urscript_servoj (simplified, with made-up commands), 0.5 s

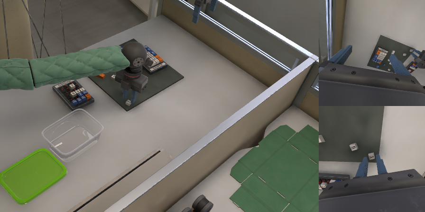R joints 62 34 -75 98 -113 92 -36, 772 -90 41, 0 0 -100, 99 13 0, 24. L joints 85 47 -79 98 87 -97 50, 820 259 286, 0 0 -100, 0 -100 0, 110. Torso joints 663. Camera 1389 -927 1088, -35 60 -72, 78 61 13
right: servoj([1.0876, 0.5869, -1.3075, 1.7166, -1.9776, 1.6028, -0.6331])
right: rq_move(199)
left: servoj([1.4904, 0.8243, -1.3843, 1.7104, 1.5268, -1.7001, 0.8776])
left: rq_move(0)
set_torso([0.663])

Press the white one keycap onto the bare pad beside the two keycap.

right: servoj([1.0766, 0.5835, -1.3171, 1.7053, -1.9888, 1.5878, -0.6441])
right: rq_move(211)
